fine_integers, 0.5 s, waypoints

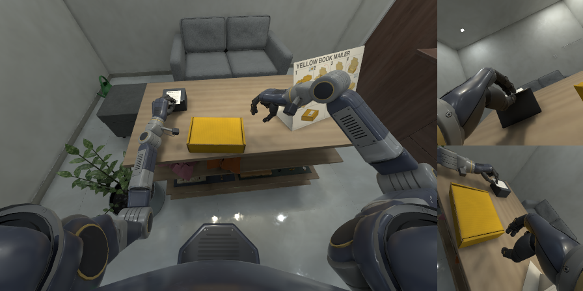R 530 -162 158, 13 12 -98, 71 68 18, 35, tips 15 22 124, 24 72 125, 7 72 126, -10 40 66, -21 39 60. L 700 227 78, 85 -21 -47, -49 -5 -87, 0, tips 15 -41 123, 23 -55 125, 6 -57 125, -10 -40 60, -21 -40 55. Base. Head 0 54. Camera 106 -1 552, 58 0 -82, 0 -100 0
53028,-16220,15786,11954,28161,2460,3478,1479,2196,12443,2375,7175,12506,654,7172,12552,-985,4007,6610,-2122,3924,5966,69963,22740,7839,-15632,16887,-11509,45,1536,-4078,12325,2280,-5512,12456,611,-5734,12507,-962,-4010,6017,-2095,-3981,5460,0,0,0,-2,9510

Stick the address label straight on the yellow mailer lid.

53028,-16217,15789,11954,28161,2457,3481,1490,2173,12445,2373,7180,12504,652,7178,12548,-992,4036,6650,-2055,3885,5967,70842,23205,11891,-15650,16899,-11508,0,1540,-4359,12228,2260,-5408,12423,604,-5344,12315,-1055,-4179,5750,-2125,-4086,5239,-10,-2,0,1,9506
